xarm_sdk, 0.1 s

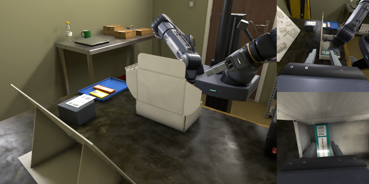R 568 67 37, 21 0 -98, 3 -100 1, 55. L 630 202 277, 3 -82 -57, -100 -3 0, 46. Base. Camera 1314 444 515, -70 -58 -42, -63 77 -1
right.set_servo_cartesian([567.6, 66.7, 37.1, 179.7, -12.0, 1.7])
right.set_gripper_position(427)
left.set_servo_cartesian([629.7, 201.8, 277.0, -179.9, -55.0, -88.2])
left.set_gripper_position(356)
base.move(0.0, 0.0, 0.0)

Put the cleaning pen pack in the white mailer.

right.set_servo_cartesian([568.1, 66.1, 82.0, 179.8, -12.1, 1.7])
left.set_servo_cartesian([629.9, 201.9, 277.0, -179.9, -54.9, -88.2])
